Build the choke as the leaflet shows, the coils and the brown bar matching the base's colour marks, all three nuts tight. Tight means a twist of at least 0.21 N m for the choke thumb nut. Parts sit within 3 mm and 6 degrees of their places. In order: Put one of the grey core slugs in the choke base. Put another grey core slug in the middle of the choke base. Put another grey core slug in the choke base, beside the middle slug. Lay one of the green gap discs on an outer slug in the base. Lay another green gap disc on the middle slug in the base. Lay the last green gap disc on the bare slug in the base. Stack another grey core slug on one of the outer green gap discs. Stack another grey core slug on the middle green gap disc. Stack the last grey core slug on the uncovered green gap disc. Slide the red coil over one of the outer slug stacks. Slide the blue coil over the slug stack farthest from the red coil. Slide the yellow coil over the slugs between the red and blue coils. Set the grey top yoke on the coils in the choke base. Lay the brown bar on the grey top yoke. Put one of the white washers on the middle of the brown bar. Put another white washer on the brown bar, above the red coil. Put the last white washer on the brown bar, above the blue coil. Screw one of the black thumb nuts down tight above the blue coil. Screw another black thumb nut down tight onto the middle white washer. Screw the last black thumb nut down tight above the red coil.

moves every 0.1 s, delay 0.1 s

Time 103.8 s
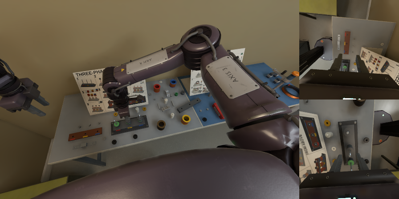C556 R468643317500600500522500403041e535542316 L390602303500600500478500598041e375523231

R538494524500501500500
R544504528500502500500
R545507529e533499502
R544507528500501500500e531498500
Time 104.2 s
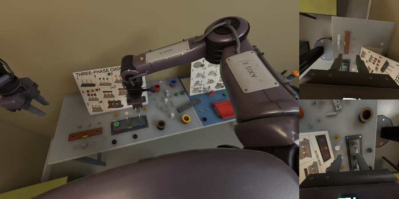C556 R485639328500600500520500402044e550538318 L390601303500600500478500598041e375523231

R544508528500501500500e529502499
R545509528500502500500e527504498
R545509528e525503497
R544510529500501500500e521504497
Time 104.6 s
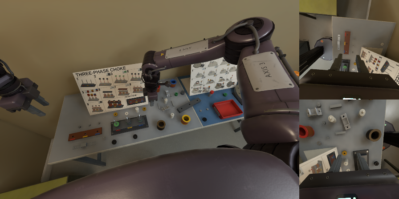C556 R505643341500600500518500402044e564538317 L389602303501600500478500598041e375523231

R544510529500502500500e520504496
R545510528e518504496
R544509528501501500500e515510497
R544509528501502500500e515514497
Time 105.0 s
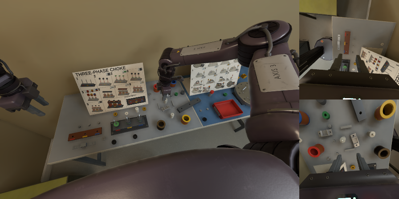C556 R521647353500600500516500401044e574539315 L389601303500600500478500598041e375523231

R544510528e513517497
R545510528500501500500e508516499
R544510528500502500500e502514501
R543509528e497514502
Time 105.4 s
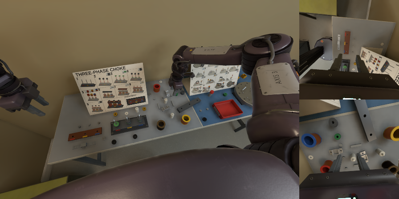C556 R541652366500600500514500401044e580546313 L389601303500600500478500598041e374523231

R543510527501501499500e493518504
R542509526
R533508521500501500500
R523506514
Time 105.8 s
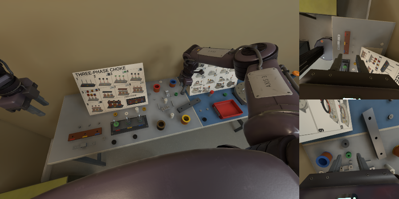C556 R562657380500600500512500401044e579552314 L389601303500600500478500598041e374523231

R511503507501501500500
hold
hold
hold
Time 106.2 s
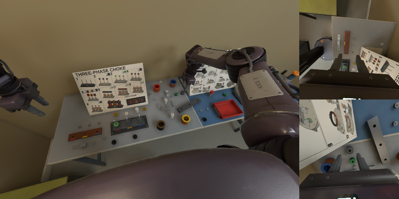C556 R566659383500600500511500401044e575555315 L389601303500600500478500598041e374523231

hold
hold
R500499498
R499499497
hold
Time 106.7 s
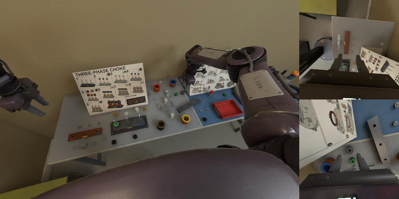C556 R566659383500600500511500401044e575555315 L389601303500600500478500598041e374523231

hold
hold
R501509498
R501519498
R500527497
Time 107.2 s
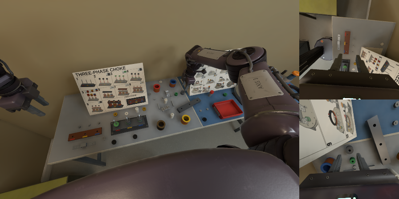C556 R566660383500600500511500401044e575556315 L389601303500600500478500598041e374523231

R500529498
R500522497
R500512497
hold
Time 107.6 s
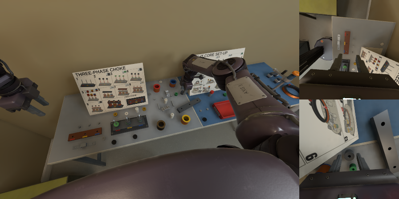C556 R566672382500600500511500401044e569565315 L389601303500600500478500598041e374523231

hold
R501499498
hold
hold
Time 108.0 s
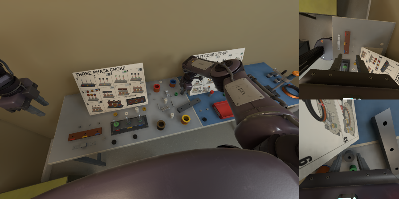C556 R566673383500600500511500401044e568567315 L389601303500600500478500598041e374523231

hold
hold
hold
R501498496
hold
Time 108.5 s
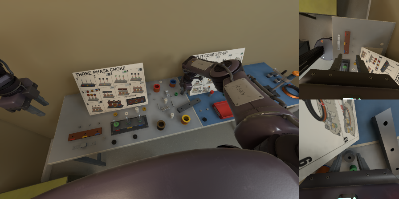C556 R566673383500600500511500401044e568567315 L389601303500600500478500598041e374523231

hold
hold
R500499497500500500476
hold
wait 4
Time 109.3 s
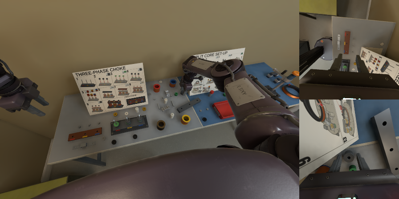C556 R566673382500600500511500401044e569566315 L389601303500600500478500598041e374523231

hold
hold
hold
hold
R500492498
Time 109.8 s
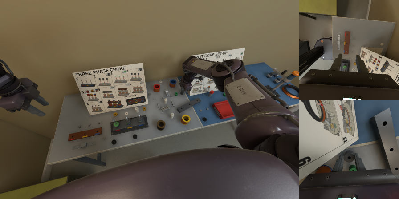C556 R566673382500600500511500401031e569566315 L389601303500600500478500598041e374523231

R500481498
R501466498
R501454496
R498448495
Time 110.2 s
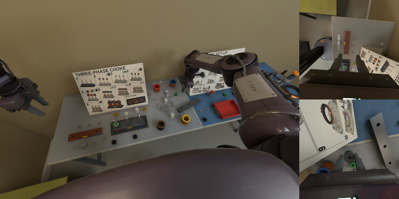C556 R566663382500600500511500401031e573560314 L389601303500600500478500598041e374523230

R495448493
R485459486
R471475475499501500500
R462487469499502500500
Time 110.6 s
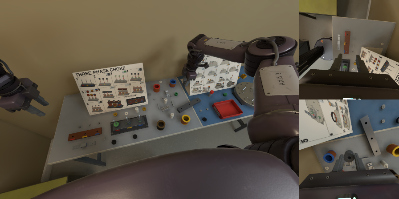C556 R561643378500600501511501401031e583547312 L389601303500600500478500598041e374523231

R459492466500503500500
R459494465500503500500
R458494466500502500500e493497503
R459495466499502500500e489497505
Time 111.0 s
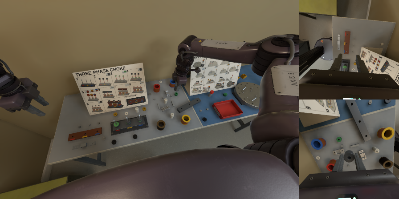C556 R542640364500600500507500400031e587544310 L389601303500600500478500598041e374523231

R459495466499502500500e487499506
R458495466500502501500e486498506
R459495466500503501500e482493507
R459495466e475494509
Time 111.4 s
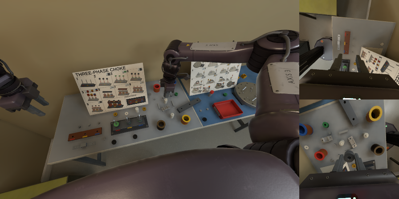C556 R523638349500600500503500400031e583543312 L389601303500600500478500598041e375523231

R459494466500502500500e473497509
R459495465500502500500e470494508
R460495466500502500500e467491507
R460494467499503500500e466494506
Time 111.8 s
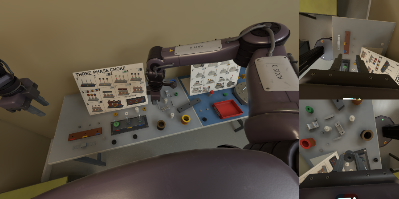C556 R505636334501600501500501400031e572540315 L389601303500600500478500598041e375523231

R460494466e464498505
R460495466500502501500e459493502
R460495466500503501500e459493500
R465495470e464499499
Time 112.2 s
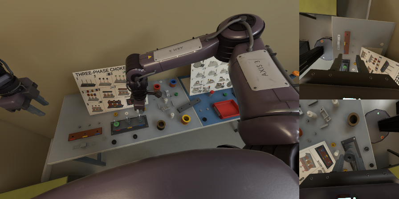C556 R489634321501600500496500400031e556536317 L389601303500600500478500598041e375523231

R474496477500501500500
R485498486
hold
R501499499
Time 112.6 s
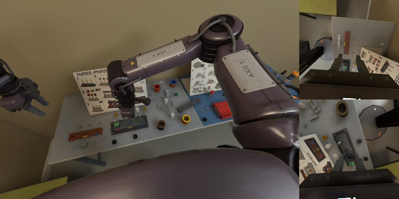C556 R476633311501600500494500400031e545536317 L390602303500600500478500598041e375523231

hold
hold
hold
hold
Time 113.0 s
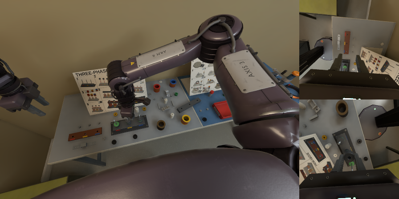C556 R476633311501600500494500400031e544537317 L390601303500600500478500598041e375523231

R502499500
R502499501
hold
hold
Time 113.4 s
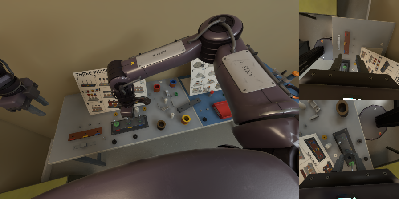C556 R476633312501600500494500400031e544537317 L390601303500600500478500598041e375523231

hold
B500500501
B503500510
B508499526
B512499543
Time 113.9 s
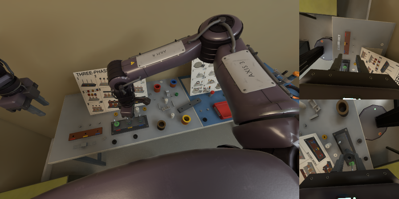C556 R476633312500600500494500400031e544537317 L389601303500600500478500598041e375523232

B515500555
B517500561
B517500559
B514500551
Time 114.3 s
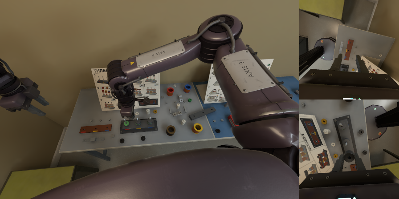C556 R476633312501600500494500400031e544537317 L389602303500600500478500598041e375523231

B510500538
B506500521
hold
hold
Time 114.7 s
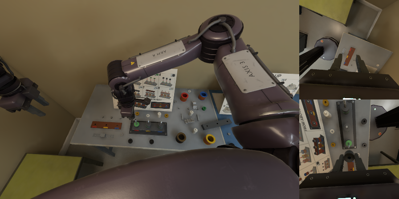C556 R476633311501600500494500400031e545536317 L390602303501600500478500598041e376523231

hold
hold
hold
R504504499
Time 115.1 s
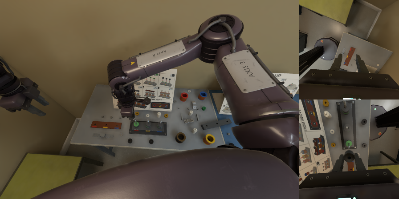C556 R476633312500600500494500400031e544537317 L390601303500600500478500598041e375523231

R509510499
R510514499
R508515499 L503498499
R505511499
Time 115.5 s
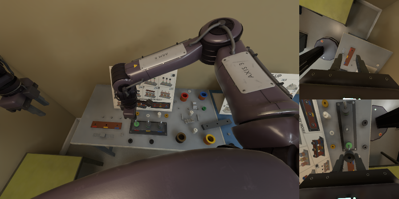C556 R479637312501600500494500400031e546539318 L390601303500600500478500598041e375523231

R502507500
R501506499
R501508499
R501512499
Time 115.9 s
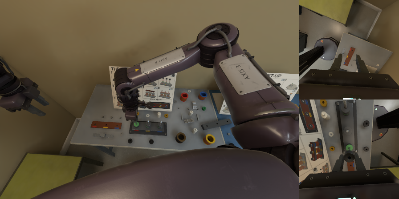C556 R479642312501600500494500400031e546542318 L390601303500600500478500598041e375523231

R501516499
R502522499
R502527499
R501523500e493513500
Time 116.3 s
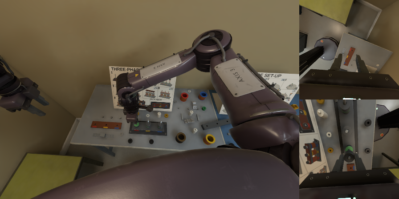C556 R479650312501600500494500400031e544546318 L390601303500600500478500598041e375523231

R501517499e493507499
R501510499
R502505499500500500510
R502502500
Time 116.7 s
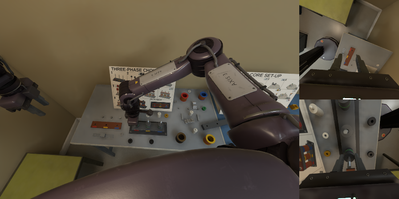C556 R479658312501600500494500400031e542550318 L390601303500600500478500598041e375523231

hold
hold
R501500499
hold
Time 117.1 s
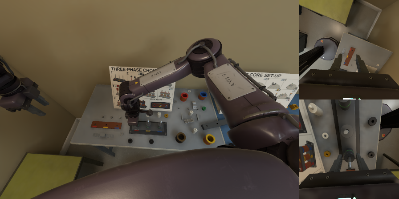C556 R479659312501600500494500400041e542551318 L390601303500600500478500598041e375523232

hold
hold
hold
R502488499
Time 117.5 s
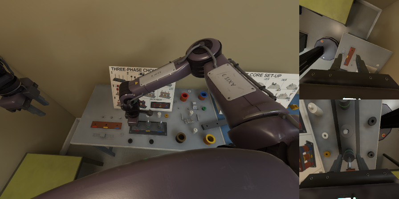C556 R479659312501600500494500400041e542551318 L390601303500600500478500598041e375523231

R502475500
R501462500
R504455500500500500525
R515461505500497500500
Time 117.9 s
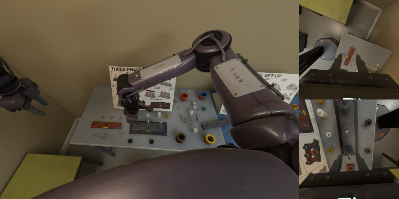C556 R479649312501600500494500400041e545545318 L390601303500600500478500598041e375523231

R527473511500495500500e527479499
R538486517500493500500e535484498
R545496521500492500500e540493497
R547501521500491500500e540497495
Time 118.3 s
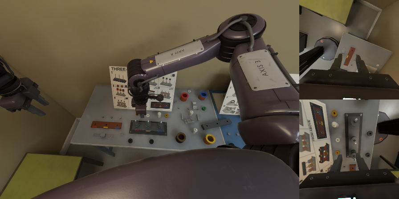C556 R493636318500600500503500400042e557536318 L390601303501600500478500598041e375523232

R547501521500491500500e538496492
R547501521500492500500e536496490
R546501521500492500500
R547501521500491500500
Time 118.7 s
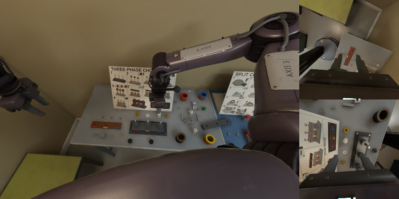C556 R510637327500600500514500401066e576534314 L389601303500600500478500598041e375523231

R548501522500491499500
R547501521500491499500e525498487
R546501521500492500500e526503486
R546501521501492500500e525509486
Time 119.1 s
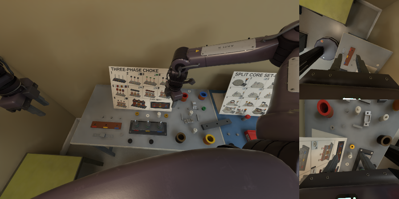C556 R531638337500600500528500404066e590534307 L389601303500600500478500598041e374523231

R547503521501491500500
R545510521500491500500e516511490
R541517521500492500500e508515496
R535523525500492499500e501518502
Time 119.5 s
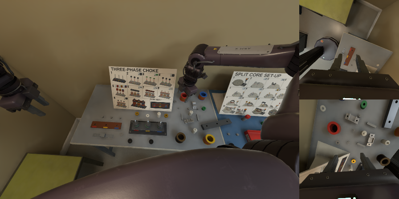C556 R553641348500600500542500409066e600538301 L389601303500600500478500598041e374523231

R528526530501492499500e490519510
R519528535501492500500
R511526537501492500500
R505519530501494500500
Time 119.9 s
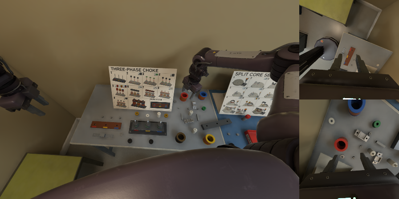C556 R564651360500600500552500414066e597545304 L389601303500600500478500598041e374523231

R500512521501496500500e479517513
R499506510
hold
hold
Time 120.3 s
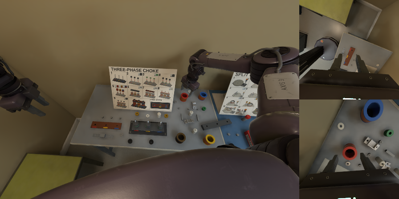C556 R566659370500600500557500418066e590552309 L389602303500600500478500598041e374523231

hold
R499507498
R499516497
R499522497
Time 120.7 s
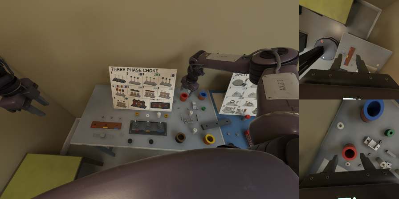C556 R565660370500600500557500418066e589552309 L389602303500600500478500598041e374523231

R500523498
R500517498500500500500
R501510498
R500504499
